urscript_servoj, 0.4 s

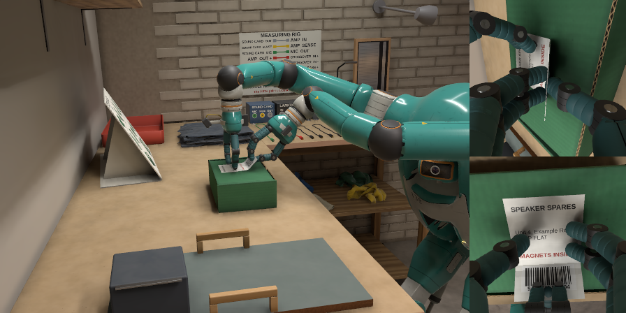R joints 135 81 -96 85 -70 91 -39, 568 -333 97, 0 0 -100, -34 -94 0, 34, tips 0 -26 146, 12 25 146, -12 25 147. L joints 125 -5 -59 67 36 -90 72, 511 -310 105, 69 -25 -68, -64 23 -73, 0, tips 0 6 145, 12 -7 146, -12 -7 146. Torso joints 341. Base. Camera 1149 766 455, -45 -85 -27, -88 48 -3
servoj([2.3597, 1.4133, -1.6791, 1.4790, -1.2303, 1.5924, -0.6873]) # right
rq_move(186) # right
set_thumb([0.000, -0.026, 0.146]) # right
set_index([0.012, 0.025, 0.146]) # right
set_middle([-0.012, 0.025, 0.147]) # right
servoj([2.1822, -0.0927, -1.0367, 1.1695, 0.6264, -1.5710, 1.2542]) # left
rq_move(255) # left
set_thumb([0.000, 0.006, 0.145]) # left
set_index([0.012, -0.007, 0.146]) # left
set_middle([-0.012, -0.007, 0.146]) # left
set_torso([0.341])
set_base([0.000, 0.000, 0.0000])

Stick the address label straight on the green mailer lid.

servoj([2.3324, 1.4153, -1.6809, 1.4905, -1.2380, 1.5641, -0.6869]) # right
rq_move(185) # right
set_middle([-0.012, 0.025, 0.146]) # right
servoj([2.1834, -0.0952, -1.0384, 1.1643, 0.6253, -1.5670, 1.2534]) # left
rq_move(254) # left
set_thumb([0.000, -0.001, 0.142]) # left
set_index([0.012, 0.001, 0.142]) # left
set_middle([-0.012, 0.001, 0.142]) # left
set_base([0.000, 0.000, 0.0001])
